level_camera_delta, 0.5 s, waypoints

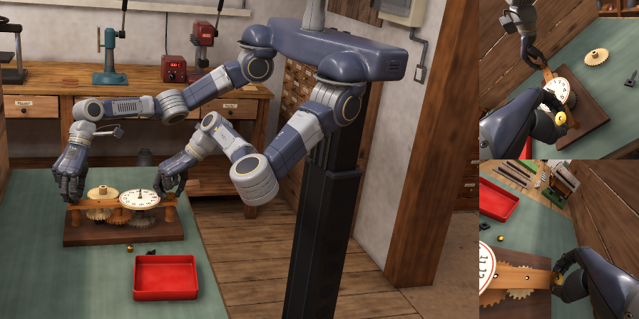R -387 657 1254, 0 100 1, -19 1 -98, 20, tips 16 30 124, 24 64 125, 6 66 125, -10 42 56, -22 41 51. L -137 658 1319, 0 100 0, 97 0 23, 21, tips 15 -30 124, 24 -65 125, 6 -66 125, -10 -43 56, -22 -42 51. Base. Camera 777, 3 38 93, 100 -9 0

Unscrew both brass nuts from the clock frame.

R498500499499442500487t500500500i500500500m500500500r500500500l500500500 L499500500500444499487t500500500i500500500m500500500r500500500l501500500 B500500500
